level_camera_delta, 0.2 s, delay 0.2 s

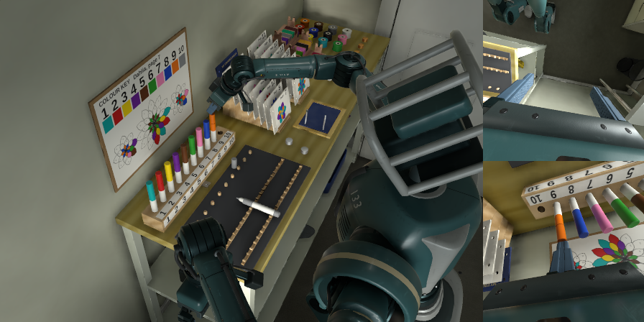R -92 849 1094, -46 85 23, -46 -1 -89, 0. L -58 762 390, 0 100 0, -47 0 -88, 110. Base. Camera 1022, 0 70 71, 100 0 0

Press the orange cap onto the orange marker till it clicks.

R501530501500500499501 L499500501500500500500 B500500500
